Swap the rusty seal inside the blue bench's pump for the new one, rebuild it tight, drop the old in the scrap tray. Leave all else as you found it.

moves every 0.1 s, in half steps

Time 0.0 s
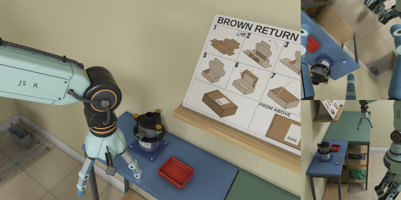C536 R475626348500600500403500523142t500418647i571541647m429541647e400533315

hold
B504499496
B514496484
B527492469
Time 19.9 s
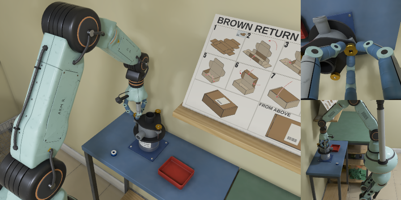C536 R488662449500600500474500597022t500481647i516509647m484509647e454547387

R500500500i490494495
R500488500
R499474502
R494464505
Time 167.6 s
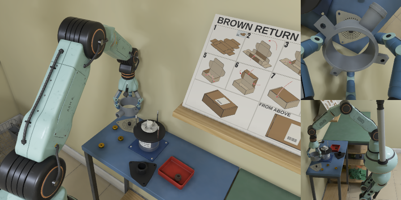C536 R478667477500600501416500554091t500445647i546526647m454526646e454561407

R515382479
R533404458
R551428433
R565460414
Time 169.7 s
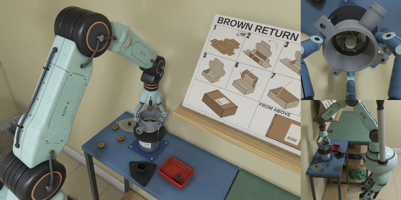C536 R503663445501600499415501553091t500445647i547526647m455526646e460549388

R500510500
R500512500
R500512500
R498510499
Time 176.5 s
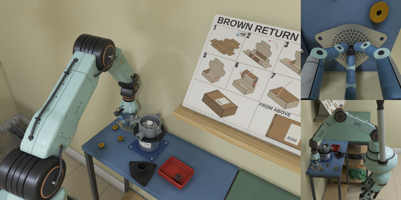C536 R478702478500600500458500591012t500487647i512507647m487507647e458577419

Rt500514493i484490490m515492491
R500494500
R500482500t500512494
R500460500i485491491
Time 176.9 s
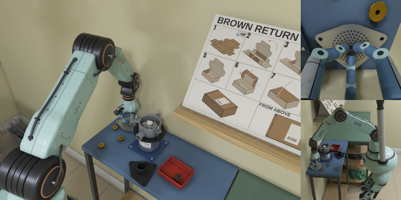C536 R478699478500600500458500591011t500488647i511507647m487508647e458576418

R500430500m514491491
R498404499i484490490m515491490
R500386497t500514493i482489489m517490489
R504378491t500516492i480488487m519489488
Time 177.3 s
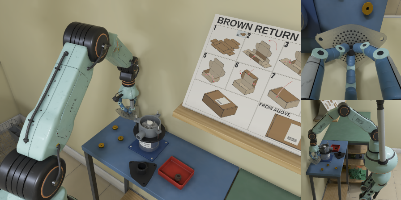C536 R478677478500600501457500591010t500488647i511506647m487507646e455566411

R515380479t500517491i479488486m520489487
R530394460
R549416437t500516491m520488487
R563444417
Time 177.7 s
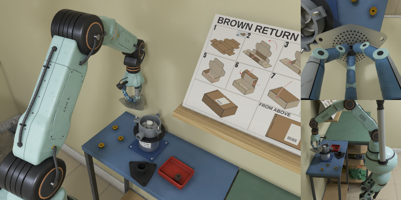C536 R486657467500600501457499590010t500489647i511506647m487507646e454553398

R571466406
R571482406
R563490417
R548498438
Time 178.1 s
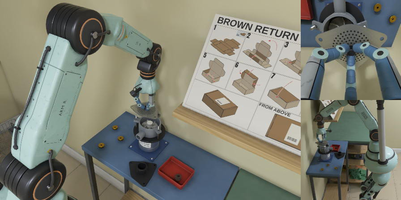C536 R499653450500600501458499591010t500489647i511506647m487507646e457547386

R528512461
R515520479
R506524492
R503518500
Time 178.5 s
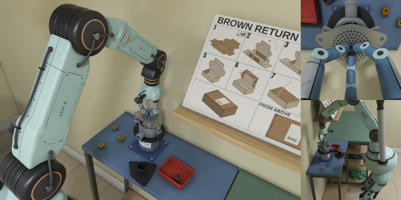C536 R504657444500600500457500591010t500489647i511506647m487507646e459547385

R500508500
hold
hold
hold
hold
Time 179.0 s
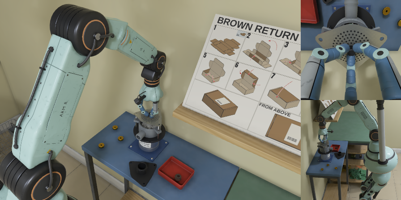C536 R503658444500600500458500591010t500489647i511506647m487507646e459547385

R500500500499504502500
R500502497
R501508498499502502500
R500510500
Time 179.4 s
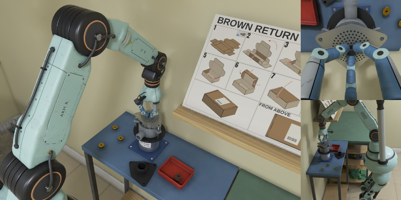C536 R504659444499600499459500591010t500489647i511506647m487507646e459548386

R500510500
R500510500
R500510500
R500510500
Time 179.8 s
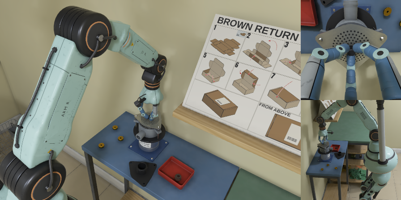C536 R503661444499600499459500591010t500489647i511506647m487507646e460549387

R500510500
R500510500
R500510500
R500510500
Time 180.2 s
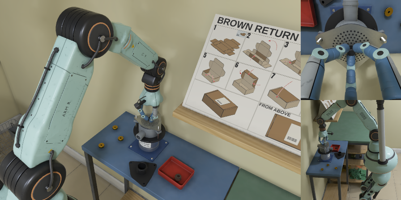C536 R503664444499600499459500591010t500489647i511506647m487507646e461549388

R500510500
R500508500
hold
R500498500
hold
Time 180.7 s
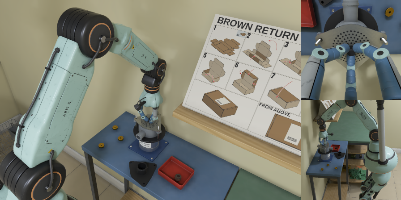C536 R503665444499600499459500591010t500489647i511506647m487507646e461550388

Ri479489486m521488486
R500500500
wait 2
Rt500511494i484492491m515492491
Rt500503499i495498498m505497498
Rt500499500i501501500m499501500
Rt500497500i503502500m497502500
R500500500t500494500i505503500m496502500
Rt500480499i516509499m484509499
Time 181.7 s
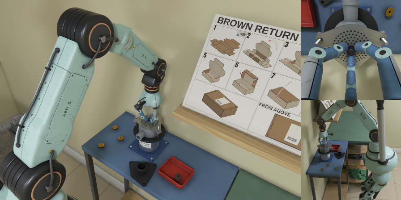C536 R503665444499600499459500591020t500483647i515509647m484510647e461550388

Rt500476499i520511499m481511500
Rt500482500i516509500m485508500
Rt500492500m493504500
Rm498501500
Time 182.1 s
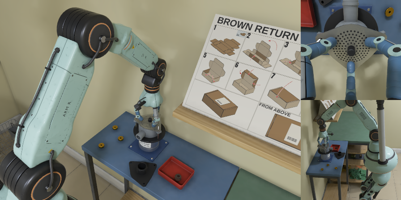C536 R503665444499600499459500591060t500462647i533519647m467519646e461550388

hold
hold
R500496500
R500484500
R500472497
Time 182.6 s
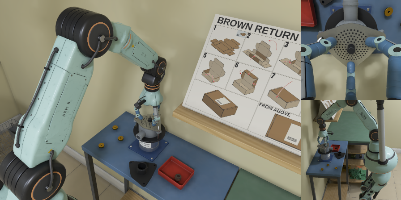C536 R503662444499600499459500591060t500462647i533519647m467519646e461549388

R497472483500506500500
R493480462500512500500
R487496433500520500500
R482508410500530500500
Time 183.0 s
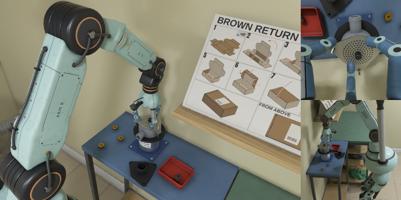C536 R501660433499600500471500596060t500462647i533519647m467519646e457545381

R480520391501538498500
R480534389500538497500
R482562403498532499500
R486586425499524502500
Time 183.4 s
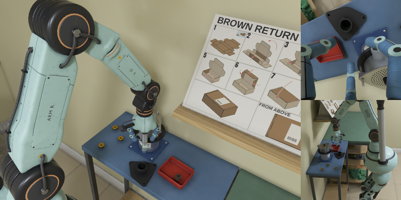C536 R497670410500600501497499600060t500462647i533519647m467519646e454540372

R492596457
R497588483498504499500
R499564494
R500536500
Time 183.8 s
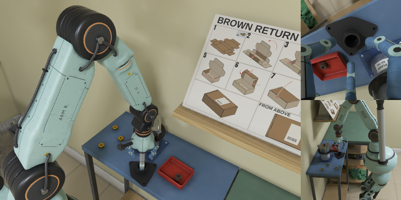C536 R496687406500600500500500600060t500462647i533519647m467519646e464546379

R500516500
hold
hold
hold
R499510502
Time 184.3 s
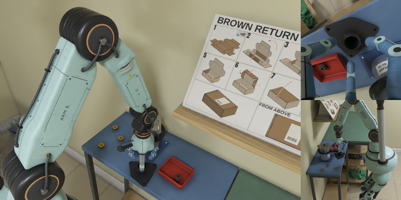C536 R496688406500600500500500600060t500462647i533519647m467519646e465547380

R499522502
R499536502
R500546503
R500542503
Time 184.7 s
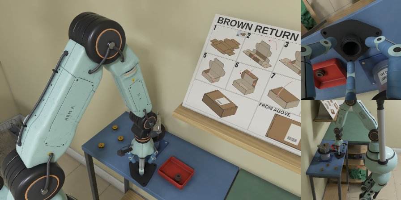C536 R496695407500600500500500600060t500462647i533519647m467519646e469552385

R500528500
R498512499
hold
R500500500
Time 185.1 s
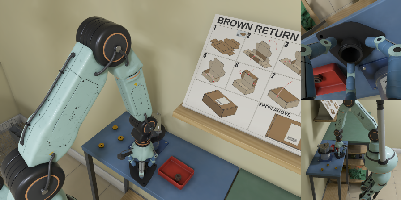C536 R496699407500600500500500600060t500462647i533519647m467519646e472554387

hold
Rt500505500i495497500m504498500
hold
Rt500505500m504498500
Rt500505500i495497500m504498500
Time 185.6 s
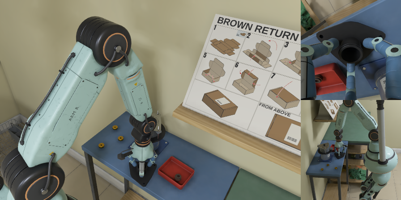C536 R496699407500600500500500600051t500467647i529517647m471517646e472554387

Rt500505500i495497500m504498500
Rt500505500i495497500m504497500
Rt500505500i495497500m504497500
Rt500505500i495497500m504497500
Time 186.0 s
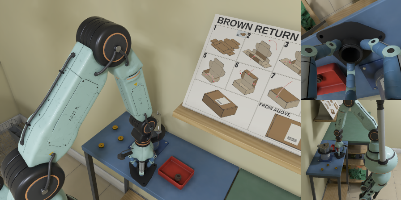C536 R496699407500600500500500600041t500472647i524514647m475514646e472554387

Rt500499500i499500499m504498500
Rt500508497i489494495m509495496
Rt500516493i479488489m519489491
Rt500518493i479487489m519489490
R500498500t500516493i481488490m518490491
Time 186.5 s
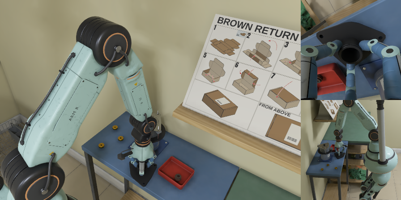C536 R496699407500600500500500600037t500474646i522513646m477513646e472554387

R500488500t500515494
R500472500i481488491
R500444500
R498420499
